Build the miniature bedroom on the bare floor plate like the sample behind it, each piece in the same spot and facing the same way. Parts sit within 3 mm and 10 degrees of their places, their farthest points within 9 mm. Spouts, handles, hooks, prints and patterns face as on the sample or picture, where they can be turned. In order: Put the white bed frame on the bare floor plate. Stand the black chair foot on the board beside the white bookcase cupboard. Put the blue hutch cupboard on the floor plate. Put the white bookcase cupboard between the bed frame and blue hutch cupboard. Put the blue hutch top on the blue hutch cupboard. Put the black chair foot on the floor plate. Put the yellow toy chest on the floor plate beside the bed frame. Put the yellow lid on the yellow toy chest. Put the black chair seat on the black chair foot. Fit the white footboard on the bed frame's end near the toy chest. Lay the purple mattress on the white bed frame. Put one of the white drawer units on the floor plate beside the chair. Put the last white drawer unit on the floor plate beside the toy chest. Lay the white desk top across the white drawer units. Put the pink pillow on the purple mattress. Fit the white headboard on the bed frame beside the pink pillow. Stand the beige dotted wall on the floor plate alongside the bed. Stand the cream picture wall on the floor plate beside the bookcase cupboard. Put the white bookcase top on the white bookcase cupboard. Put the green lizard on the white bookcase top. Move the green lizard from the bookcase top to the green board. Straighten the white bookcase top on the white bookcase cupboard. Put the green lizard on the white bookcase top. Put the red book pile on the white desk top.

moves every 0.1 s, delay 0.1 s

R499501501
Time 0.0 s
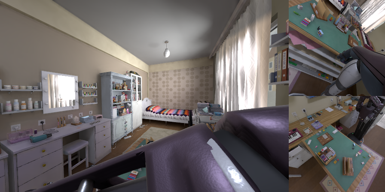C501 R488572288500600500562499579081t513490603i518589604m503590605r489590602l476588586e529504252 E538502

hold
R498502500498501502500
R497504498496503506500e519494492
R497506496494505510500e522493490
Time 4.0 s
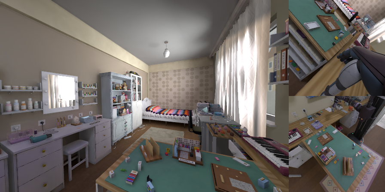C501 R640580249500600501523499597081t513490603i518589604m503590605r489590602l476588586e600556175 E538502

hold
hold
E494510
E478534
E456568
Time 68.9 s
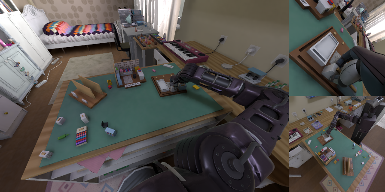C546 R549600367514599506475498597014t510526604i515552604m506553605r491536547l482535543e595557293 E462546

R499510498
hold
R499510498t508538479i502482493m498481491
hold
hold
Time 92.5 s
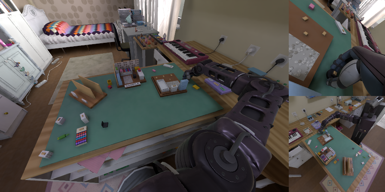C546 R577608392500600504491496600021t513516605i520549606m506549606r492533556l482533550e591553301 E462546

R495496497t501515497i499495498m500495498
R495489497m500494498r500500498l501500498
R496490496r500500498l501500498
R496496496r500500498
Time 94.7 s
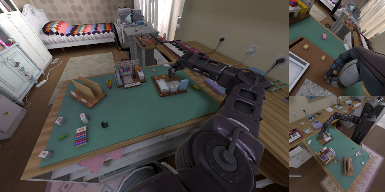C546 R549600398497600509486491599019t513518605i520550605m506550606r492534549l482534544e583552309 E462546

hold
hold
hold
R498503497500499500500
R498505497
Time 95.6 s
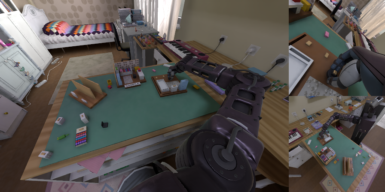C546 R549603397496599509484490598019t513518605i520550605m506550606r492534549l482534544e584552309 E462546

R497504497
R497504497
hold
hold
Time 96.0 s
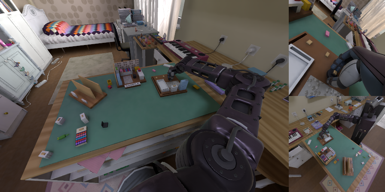C546 R549603397496599509484490598019t513518605i520550605m505549606r492535548l482535543e584552309 E462546

R497502497t500510498i499496499m500495498
Rt500503500i500499500m500498500
Rt500499500i500501500m500501500
R498501497t500497500i500503500m500503500
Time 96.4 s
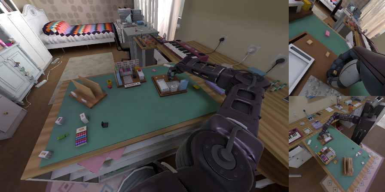C546 R549604397496599509484490598020t513517605i520550606m506550606r492535548l482535543e584552309 E462546

R498500497t500495499i500505499m500505499
R498498497t500490499i500515499m500516499r500498502l500499501
R497493497t500494500i500513500m500513500r500499505l500499504
R497489497t499500500m500509500
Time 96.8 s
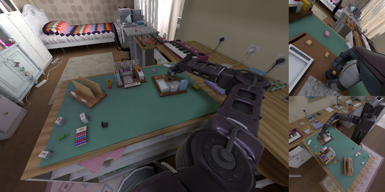C546 R549603397496599509484490598037t513511604i520560605m506560605r492534549l482534544e584552309 E462546

R497492497t500504500r500500503
Rr500500502
Rt500502500l500500501
Rr500500502l500500501
Rr500500502l500499503
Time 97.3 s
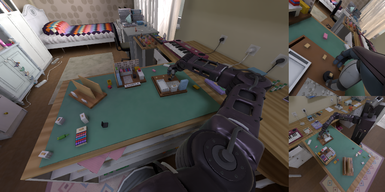C546 R549600397496599509484490598040t513513605i520565605m506565606r492534554l482534548e584552309 E462546

R498501497
R498497497499499500500t500505500i500495500m500494500
R498491496498499499500
R498490492495498498500t500505500i500495500m500494500
R499495488492496497500t500504500i500495500m500495500
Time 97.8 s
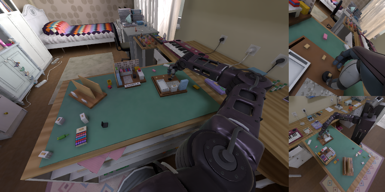C546 R549598397497600508484491598033t513516605i520562605m506561606r492534555l482533550e584552309 E462546

R499500488491495497500t500504500
R499501489492496498500t500504499m500497499
R498501491494497498500t500502500m500499500
hold
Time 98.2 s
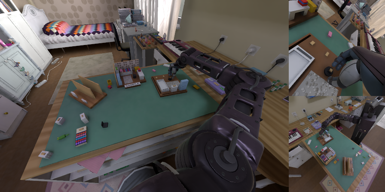C546 R550597393500600497478503598023t513521604i520557605m506556605r492534555l482533550e583551309 E462546

R498501497
hold
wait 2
R498503498
R498506498
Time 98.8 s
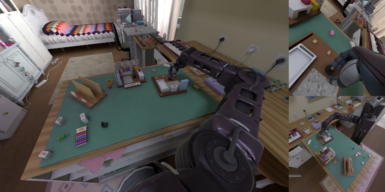C546 R550597392501600495477505597022t513522605i520557605m506556606r492534555l482533550e583551310 E462546

R498507498
R498506498
R497505497
R497506497
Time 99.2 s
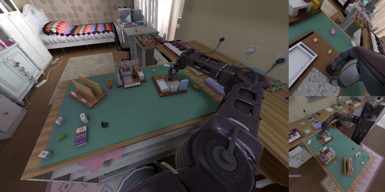C546 R550599392501600495477505597022t513522605i520557605m506556606r492534555l482533550e583551310 E462546

R498507498
R498507498m500501500
R497507497
R497509497i499501500
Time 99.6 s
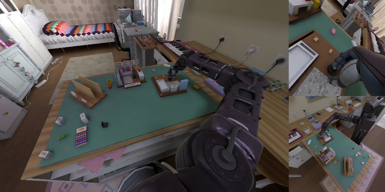C546 R550600393501600495477505597021t513522605i520556605m505555605r492534555l482533550e583552310 E462546

R498510497m500503501
R498511497
R498511497m500504502
Ri500502501m500505502
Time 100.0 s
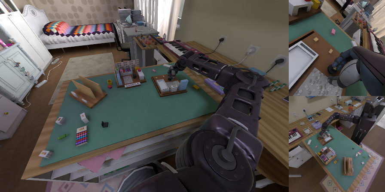C546 R550601394500600497477503597020t513522605i520555604m505554604r492534555l482533550e583552311 E462546

hold
Ri500503502m501506503
R498509497m501507503
R499501497
R499493497i500503501m501507503
R498486497
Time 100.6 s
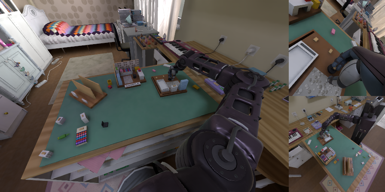C546 R550600393501600496477505597023t513522605i520557606m505558606r492534555l482533550e583552310 E462546

R498483496i500501500m501500500
R498489496i500499500m500496499
R498496497i500498499m500496498
hold
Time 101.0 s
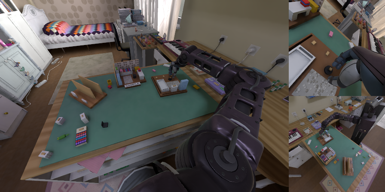C546 R550595392501600495477505597024t513522605i520558606m506559606r492534555l482533550e583551310 E462546

R497501498500500500500
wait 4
R498501497
hold
hold
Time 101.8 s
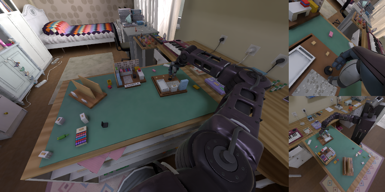C546 R550595392501600495477505597022t513522605i520556605m506557605r492534555l482533550e583551310 E462546

hold
R485498497t500488500i500512500m500512500
R470494497500499500500
R457491497i500510500
R450490498500498500500
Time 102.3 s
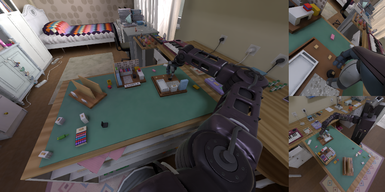C546 R544593392501600495477505597039t513514605i520565605m506566605r492534555l482533550e581551311 E462546

R445489498
R445488498501498500500e474495519
R444488497e473494518
R444488497501498500500e470492518
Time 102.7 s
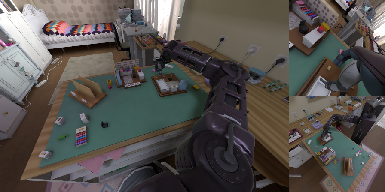C546 R523588392501600496475504597046t513510605i520568605m506569605r492534555l482533550e571549320 E462546

R445488497e468493517
R446488497
R446488498501498500500
R445488498
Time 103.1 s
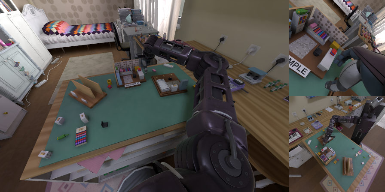C546 R500582392501600497473503596046t513510605i520568605m506569605r492534555l482533550e556544328 E462546

R445488497501498501500
R445488497
R446488497501498500500
R445489497501498500500
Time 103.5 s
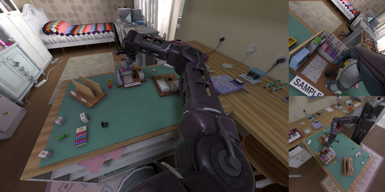C546 R476577392501600498471502596046t513510605i520568605m506569605r492534555l482533550e537541333 E462546

R445493497501498500500
R446498498
R448510498501499501500e457505493
R454523498502498501500
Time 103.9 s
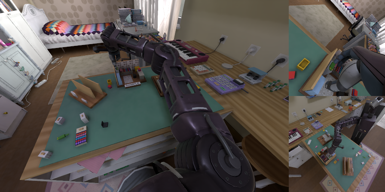C546 R453574392501600498468502595046t513510605i520568605m506569605r492534555l482533550e514539332 E462546

R467536498
R481543499
R492539499
R497531499
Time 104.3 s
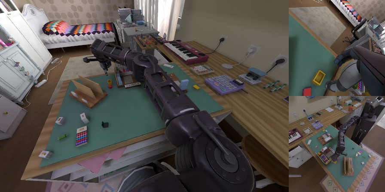C546 R438588392501600500466501594046t513510605i520568605m506569605r492534555l482533550e499546329 E462546

R499517498
R500506498
hold
hold
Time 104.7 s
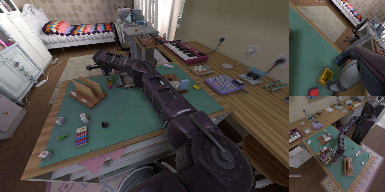C546 R437596392500600500466500594046t513510605i520568605m506569605r492534555l482533550e498551328 E462546

hold
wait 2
R501499498
hold
R500500498
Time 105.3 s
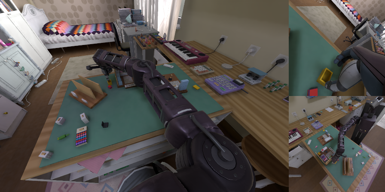C546 R438596392500600500466500594046t513510605i520568605m506569605r492534555l482533550e499551329 E462546

hold
hold
R500509498500499500500
R501517498500498501500
R501519499
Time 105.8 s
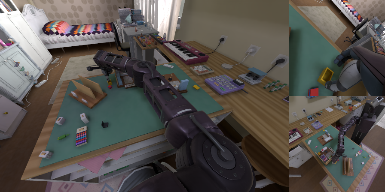C546 R438598392500600500465500594046t513510605i520568605m506569605r492534555l482533550e499551329 E462546

R500517499500499500500
R500516498
R500514498
R500508498
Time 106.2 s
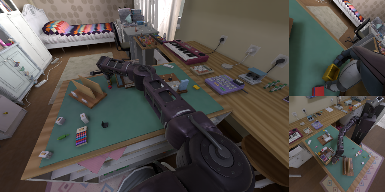C546 R438605392500600500464500593046t513510605i520568605m506569605r492534555l482533550e499556329 E462546

hold
hold
Rt500506500i500495500m499495500
hold
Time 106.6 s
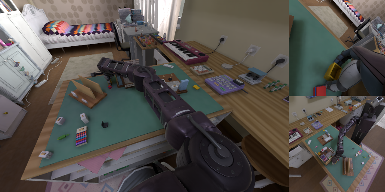C546 R438607392500600500464500593046t513510605i520568605m506569605r492534555l482533550e499557329 E462546

Rt500506500i500495500m500495500
Rt500505500i500495500m500495500
Ri500495500m500495500
Rt499500500i500499500m500499500
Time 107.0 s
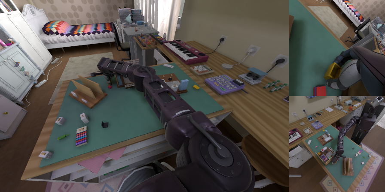C546 R438606392500600500464500593035t513515605i520563606m505563605r492534555l482533550e499557329 E462546

R500501498t500506499i500498499m500499499l501500499
Rt501512498i500496499m500497499r500500498l501500498
R500499498t501515497i499494499m500494498
R500493498r500500497l501500498
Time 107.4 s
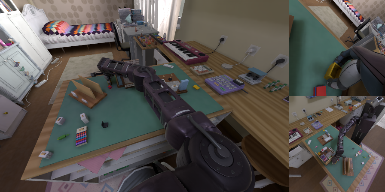C546 R438607392500600500464500593033t513516605i520562605m505563605r492534554l482533549e499557329 E462546

R500487498t501514497i499492499m500492498l501500498e509492504
R500489498r500500498
Rr500500498l500500498
hold
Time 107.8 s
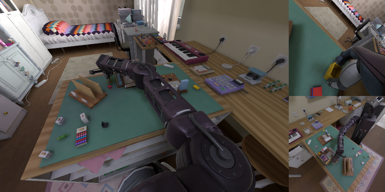C546 R438602392500600500464500593033t513517604i520562605m506562605r492534552l483533547e499554329 E462546

Rr499500498l500500498
R500499498
R500488498r500500498l500501498
R500476498
R500468498
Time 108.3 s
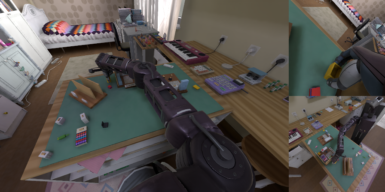C546 R438599392500600500464500593033t513517605i520562605m506562605r492533549l482533544e499553329 E462546

R501466498r500501499l500501499
R504461498
R510458499500501500500
R523460501500502500500
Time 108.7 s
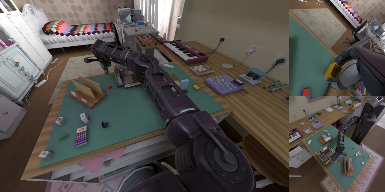C546 R440583392500600500464500593033t513517605i520562605m506562605r492534548l482534543e500546329 E462546

R536468502500502500500t502514497r499501499l500501500e543484510
R547482504500502500500e554491511
R552497504499502500500e558500509
R552507505499502500500
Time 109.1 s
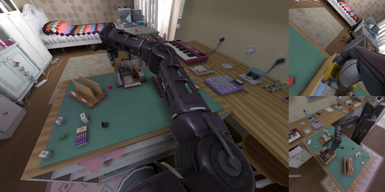C546 R456572394499600500467499595033t514517605i520562605m506562605r491535547l482535543e514538332 E462546

R552512505500503500500
R552515504500503500500
R553516504500503500500
R552515504499502500500
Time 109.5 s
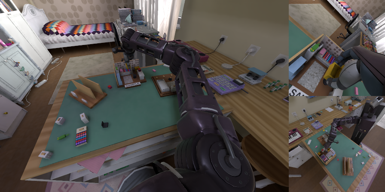C546 R479577396499600500471499596033t514517605i520562605m506562605r491535547l482535543e535541333 E462546

R551515504499502500500
R551515503500502500500
R551515503500503500500
R551516504
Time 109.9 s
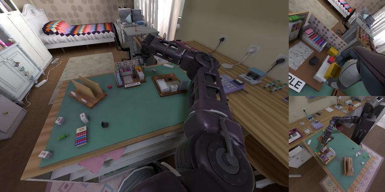C546 R501583399498600500474499597033t514517605i520562605m506562605r491535547l482535543e553546329 E462546

R549518504499502500500
R544521503499502500500
R534524501500502500500
R519526499e511506495
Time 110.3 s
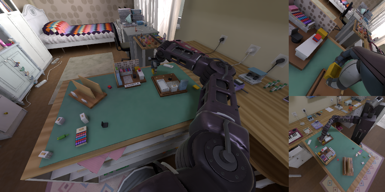C546 R521591401498600500477500597033t514517605i520562605m506562605r491535547l482535543e565550324 E462546

R507526498
R500516498t500514497r500501500
hold
hold
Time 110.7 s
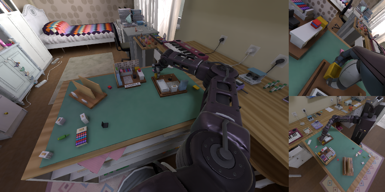C546 R525600401498600500478500598033t513517605i520562605m506562605r491536547l482535543e568552322 E462546

hold
R498501497
hold
R498503497
R497504497
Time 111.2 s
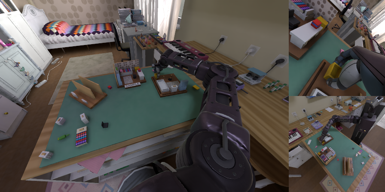C546 R525601402498600500478499598033t513517605i520562605m506562605r491536547l482535543e568552322 E462546

R498504497
R498504497
R499504497
R499504497
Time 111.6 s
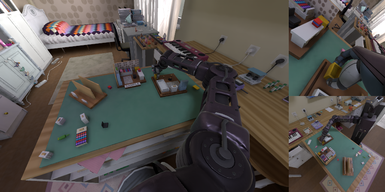C546 R525602402498600500478500598033t513517605i520562605m506562605r491536547l482535543e568552322 E462546

R499503497
R498503497
hold
R499503497
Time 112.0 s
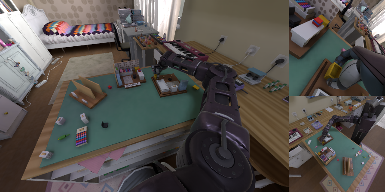C546 R525602402498600500478499598033t513517604i520562605m506562605r491536547l482535543e568553322 E462546

hold
hold
R498502497t501518496i499490498m499492498
Rt503530490i499484496m499486496l500499501
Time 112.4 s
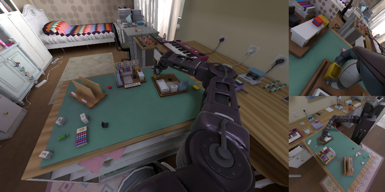C546 R525603402498600500478499598033t513517604i520562605m506562605r491536547l482535543e568553322 E462546

R498503497t505539483i498479493m499481493l500499500
Rt505539482
R498505497499500501500t505540482i497478493m499480492
R499507496499500502500l500501500
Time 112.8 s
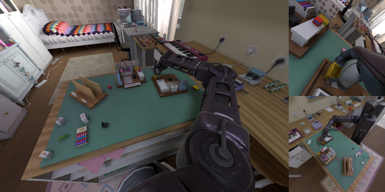C546 R525603402498600500478499598031t513518604i520561605m505562605r491536547l481535543e568553322 E462546

R499508496499500502500i498478493
R499509496
R498510496
R498511496
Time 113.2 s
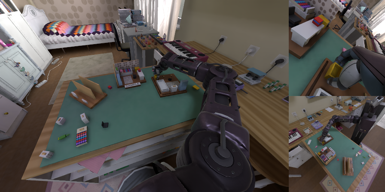C546 R525604402495600500478498598031t513518604i519562605m503562605r491536547l481535543e568553322 E462546

hold
R498511496
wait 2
R498507496t502521494i499488498m501489497
R498504496t500499500i500499500m500499500
R498503496t500498500i500502500m500502500
R498502496t500496500i500504500m499504500
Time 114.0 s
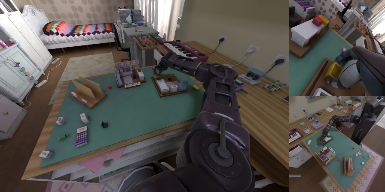C546 R525603402495600500478499598032t513517604i519562606m504562605r491536547l481535543e568553322 E462546

R498501496t500490500i500508500m500508500r500500501l500500501
R498498497t500492500i500508500m501508500r500500503l501498503
R498493497t500496500i500503500m501503500r500498505l501499503
R498489497i500498500m501499500r500499503l501498505
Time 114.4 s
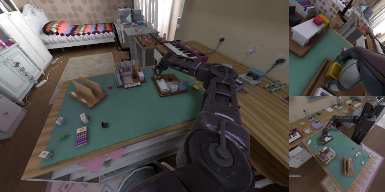C546 R525603401496600499478500598048t513509604i519570606m504570605r491536548l481535544e568553322 E462546

R498489497t500502500m501497500r500498504
R498491497
R498495497r500499503
Rl500500501
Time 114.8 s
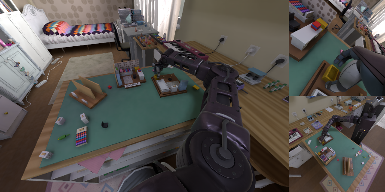C546 R525599401496600499478500598046t513510604i519568606m505569605r491534553l482533549e569552322 E462546

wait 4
R498501497
hold
hold
R501489496t500495500i501505500m500505500
R507477494500498500500
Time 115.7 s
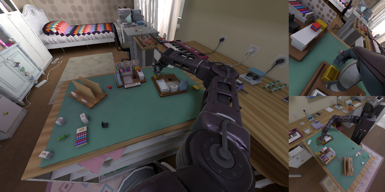C546 R525599401496600499478500598045t513510604i519568606m505568605r491533555l482533550e569552322 E462546

R519472489500497500500
R531476485499495499500
R540481481499494499500
R544488480500494499500
